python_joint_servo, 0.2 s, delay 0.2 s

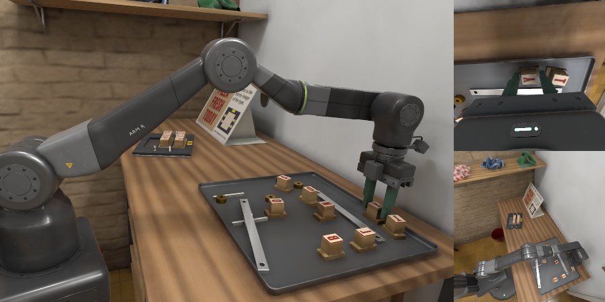R joints 20 67 27 0 86 170, 726 -312 36, 0 0 -100, -17 -99 0, 43. Torso joints 444. Base. Camera 78 -677 365, 51 80 -31, 85 -52 5
arm.servo_j([0.348, 1.169, 0.476, -0.001, 1.498, 2.960])
arm.gripper.move(0.043)
torso.move(0.444)
base.move(0.000, 0.000, 0.000)

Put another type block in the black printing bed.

arm.servo_j([0.347, 1.168, 0.483, -0.001, 1.492, 2.961])
arm.gripper.move(0.000)
